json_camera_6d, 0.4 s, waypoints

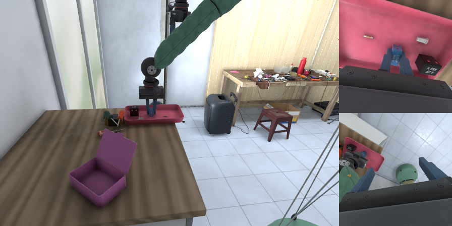R 50 -373 951, -4 89 45, 59 -35 73, 110. L -87 -8 910, -4 89 45, -99 3 -16, 19. Camera 434, 4 -89 -45
{"right": {"position": [0.050, -0.373, 0.951], "rotation": [-0.809, -0.295, 0.508, 0.586, -0.348, 0.732], "gripper": 0.110}, "left": {"position": [-0.087, -0.008, 0.910], "rotation": [0.154, 0.447, -0.881, -0.987, 0.033, -0.156], "gripper": 0.019}}

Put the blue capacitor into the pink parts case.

{"right": {"position": [0.050, -0.372, 0.951], "rotation": [-0.809, -0.295, 0.508, 0.586, -0.349, 0.731], "gripper": 0.110}, "left": {"position": [-0.087, -0.021, 0.904], "rotation": [0.154, 0.447, -0.881, -0.987, 0.032, -0.156], "gripper": 0.000}}
